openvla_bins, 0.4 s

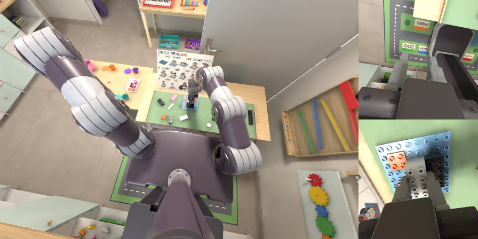R 93 -153 964, 0 36 93, -17 92 -36, 31. L -335 -26 747, 0 37 93, 99 16 -6, 36. Base. Camera 896, 0 -36 -93

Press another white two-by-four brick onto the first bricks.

127 122 121 129 128 128 0 128 127 129 128 128 128 97 128 128 128
